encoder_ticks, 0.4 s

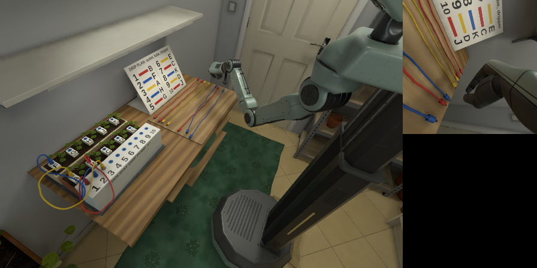R joints 42 33 85 6 -63 -54, 646 -511 911, 8 -61 -79, 99 0 10, 0, tips 20 44 148, 22 67 150, 8 52 89, -13 48 80. Torso joints 570. Base. Camera 206 675 1613, 27 -64 -72, -88 -47 9
2530,2425,3013,2112,1334,1438,0,20,44,148,22,67,150,8,52,89,-13,48,80,570,0,0,2048

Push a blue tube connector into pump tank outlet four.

2530,2415,2994,2119,1364,1428,0,20,45,148,22,68,150,8,53,90,-13,48,80,570,0,0,2048
